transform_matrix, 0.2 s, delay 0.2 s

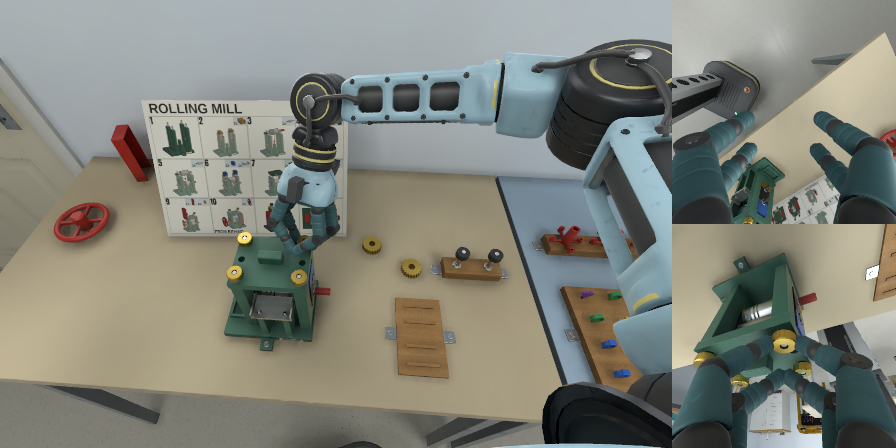R 437 -48 1051, -33 29 -90, -66 -75 0, 16, tips 19 -15 129, 19 16 130, -19 5 127, -19 -4 127. L 335 399 1128, -1 -1 -100, 87 50 -1, 56, tips 19 36 131, 19 -36 131, -19 -36 131, -19 36 131. Base. Camera 128 -18 1487, 60 -17 -78, -28 -96 0
right matrix: 0.672 -0.663 -0.329 0.437 -0.598 -0.748 0.288 -0.048 -0.437 0.003 -0.899 1.051; gripper: 0.016; thumb: 0.019 -0.015 0.129; index: 0.019 0.016 0.130; middle: -0.019 0.005 0.127; ring: -0.019 -0.004 0.127
left matrix: -0.497 0.868 -0.007 0.335 0.868 0.496 -0.007 0.399 -0.003 -0.009 -1.000 1.128; gripper: 0.056; thumb: 0.019 0.036 0.131; index: 0.019 -0.036 0.131; middle: -0.019 -0.036 0.131; ring: -0.019 0.036 0.131
base: 0.000 0.000 0.000

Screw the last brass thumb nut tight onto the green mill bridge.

right matrix: 0.399 -0.895 -0.199 0.440 -0.805 -0.446 0.391 -0.046 -0.439 0.004 -0.898 1.052; gripper: 0.001; thumb: 0.019 0.017 0.109; index: 0.019 -0.030 0.092; middle: -0.019 -0.030 0.095; ring: -0.019 0.031 0.095
left matrix: -0.497 0.868 -0.006 0.335 0.868 0.497 -0.006 0.399 -0.002 -0.008 -1.000 1.128; ring: -0.019 0.037 0.131
